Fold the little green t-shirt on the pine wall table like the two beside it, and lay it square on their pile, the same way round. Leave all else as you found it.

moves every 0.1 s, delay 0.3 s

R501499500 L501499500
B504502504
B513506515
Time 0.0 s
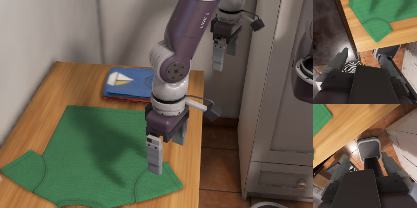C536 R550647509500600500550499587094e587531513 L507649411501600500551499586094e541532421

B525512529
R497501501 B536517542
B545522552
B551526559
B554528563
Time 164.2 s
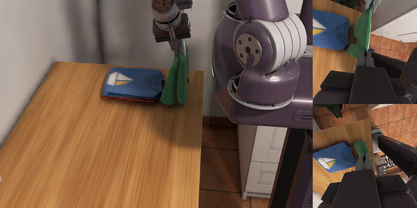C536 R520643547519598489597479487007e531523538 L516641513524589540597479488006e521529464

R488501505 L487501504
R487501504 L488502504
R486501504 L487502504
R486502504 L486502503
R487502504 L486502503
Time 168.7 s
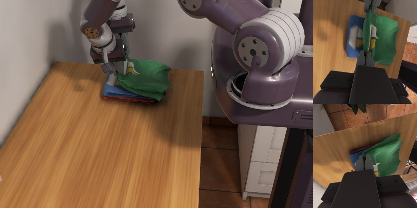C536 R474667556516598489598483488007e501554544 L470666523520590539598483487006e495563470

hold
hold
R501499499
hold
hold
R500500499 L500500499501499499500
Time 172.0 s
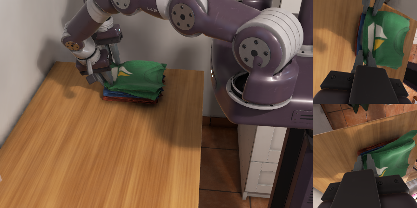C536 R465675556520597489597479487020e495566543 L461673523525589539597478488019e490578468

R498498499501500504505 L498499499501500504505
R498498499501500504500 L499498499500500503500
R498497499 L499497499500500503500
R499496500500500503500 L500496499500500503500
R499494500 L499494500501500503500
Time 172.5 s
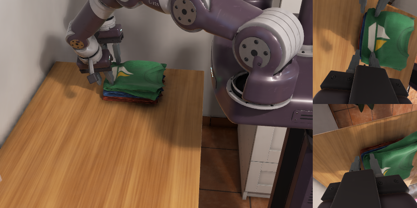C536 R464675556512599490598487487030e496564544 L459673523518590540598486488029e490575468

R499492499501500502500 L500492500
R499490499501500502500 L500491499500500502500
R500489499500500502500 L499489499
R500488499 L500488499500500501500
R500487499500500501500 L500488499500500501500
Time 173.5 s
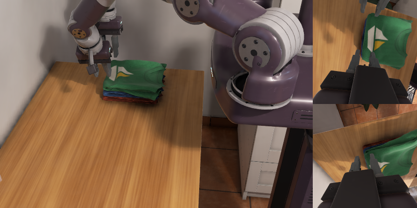C536 R462667556505599491599494487030e499556543 L458665523512591540599492488029e492566468

R505497501500500500494 L504498496501501501494
R509495502 L508496493
R513494503499500501500 L512495490500500501500
R516494504 L514496489499500501500
R519494506 L516496488498500501500
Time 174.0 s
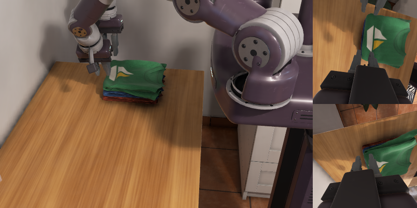C536 R464666557505599491599493487024e500555543 L459664522511591541599493487023e493564467

R520494506499500501500 L518497486498501501500
R522495506 L520497485498501501500
R524495506499500500500 L521497485498500500500
R525496506 L521497485498500500500
R525497506 L522498485497500500500
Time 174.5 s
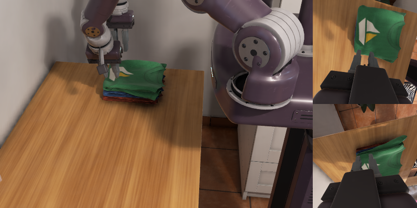C536 R474663560503599489599495487024e506549547 L468663516510592538599495487023e496555466

R526499506499500500500 L524500485
R526500506 L523501486498501500500
R525501505 L522502486498501500500
R525502504 L522504487498500500500
R523502504 L521505488498500500500
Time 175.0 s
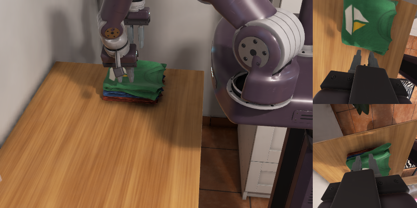C536 R487663563503599487599496487024e512545551 L479662508509593534599495487023e501549465

R522503504 L520505489
R520504504499500500500 L519505490499500500500
R517504503 L516505492
R515503501 L514505493499500500500
R512502501 L511504494
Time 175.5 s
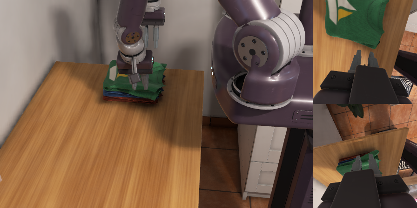C536 R499665566502599486599496487024e518545555 L490665502509595531599495487023e504547465

R507501500
L503500498
L501499499
hold
R501500499 L501500499
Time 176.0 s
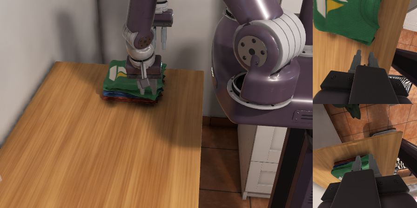C536 R504666567503599485599496487024e520545557 L494667500509595530599495487023e506548466

R502505499500500499500 L501506500
R502511500 L501513500
R502514500 L501516500
R502514499 L500515500
R502512499501500500500 L501514499
R503511499 L501513498
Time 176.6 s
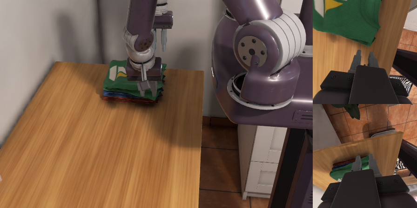C536 R504670567504599485599494488024e518549559 L494671500509595530599495487023e505552467

R503510499 L501512499
R502510499 L501511500
R502509499 L501511499
R503509498 L500510500
R503508497 L501509501
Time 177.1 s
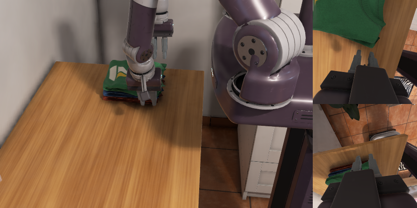C536 R505677567504599486599494488024e517555560 L494679500509595530599494487023e504559468

R502508496 L502508502
R502506495 L501506503
R501503494 L501504504
R501500494 L501500504
R501498494 L501499503
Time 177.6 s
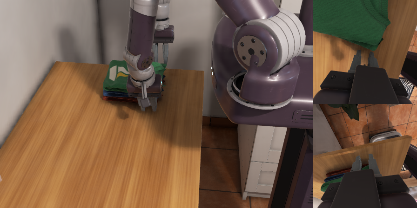C536 R505682566504599486599494488024e516559561 L494684501509595530599494487023e504564470

R500498494 L502498503
R500498494 L502498504
R500497494 L501497504
R500497493 L501497504
R500497493 L501497503
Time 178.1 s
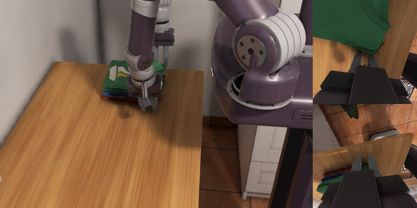C536 R505683563504599486599494487024e515559560 L495685504509595530599495487023e504564471

R500497494 L501497503
R500497494 L502497503
R501497494 L502497504
R501496495 L501496504
R500495495 L501495503
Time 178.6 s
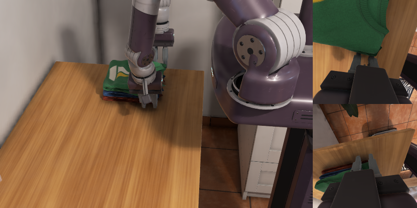C536 R505682560504599486599494487024e514557557 L495684506509595530599495487023e505563473

R500495494 L501494503
R500494494 L501494503
R500494495 L502494503
R500494495 L502494504
R501496496 L501496502
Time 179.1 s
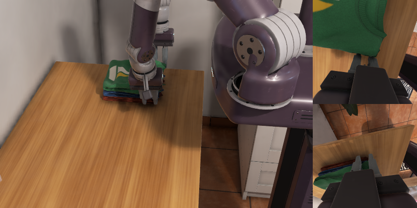C536 R505680558504599486599495487024e514555555 L495681508509595530599495487023e506561474

R501498498
L501499499
hold
hold
hold
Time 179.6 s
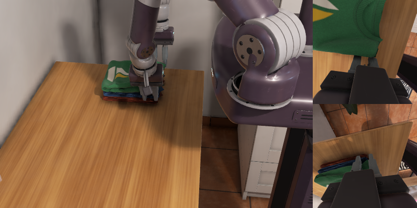C536 R504678556504599486599494487024e514554555 L495680510509595530599495487023e506560474

R501499500 L501499498499500500500
R501499502 L501499497
R501499503 L500499496
R501499504 L500499495
R501499504 L501500494
R501499504 L500500493
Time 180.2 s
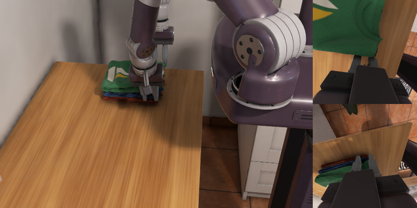C536 R504678557504599485599494487024e514554555 L495680509509595530599495487023e506560474

R501499505 L500499493
R502499506 L500499492
R502499506 L500499492
R501498506 L500498491
R501495507 L500494490
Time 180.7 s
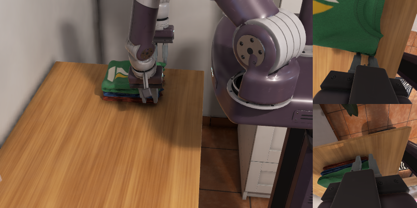C536 R505678561504599486599494487024e515554557 L495680506509595530599495487023e505559472

R502490507 L500489489
R503485507 L501485489
R502481506 L501481489
R501479504 L502479489
R501479502500501500511 L502478489500500500511
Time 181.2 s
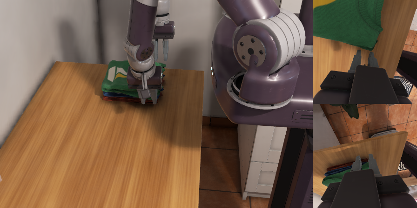C536 R506674565504599486599494487024e518551559 L494676501509595530599495487023e505555469

R501478501 L501477490
R502477500500500500512 L501477491500500500521
R501476500 L502477491
R501476499500500500512 L503476491500500500513
R501475499 L503475491
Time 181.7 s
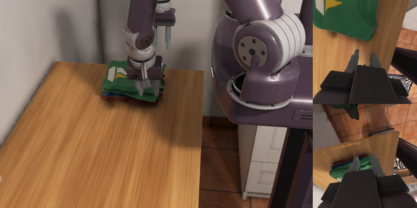C536 R506663566503599486599495487046e522542556 L494664496508595530599495487046e507544463

R502475499499500500511 L503475491499501499511
R502476500 L502476492
R501477500500500500510 L502478493500500500509
R501479499 L502479494500500500500
R501481498 L503481494
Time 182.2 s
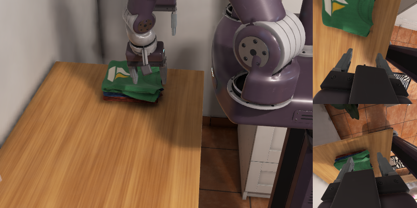C536 R507650567503599486599495487069e527532551 L495651492509595530599495487070e510532457

R501483499 L502483495
R501486499 L502487496
R501492499 L501492498
hold
hold
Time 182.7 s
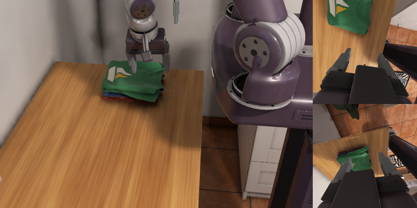C536 R507641567503599486599495487079e531526547 L496641490508595530599495487079e515525452

hold
hold
hold
hold
hold
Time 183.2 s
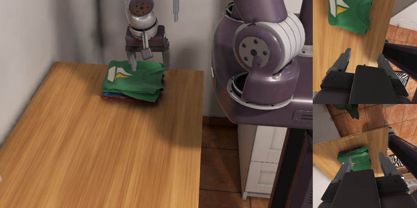C536 R507640567503599486599495487079e531526547 L496641490509595530599495487079e515524452

hold
hold
hold
hold
hold
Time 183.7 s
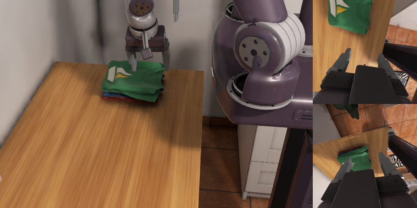C536 R507640567503599486599495487079e531526547 L496641490509595530599495487079e515524452

done
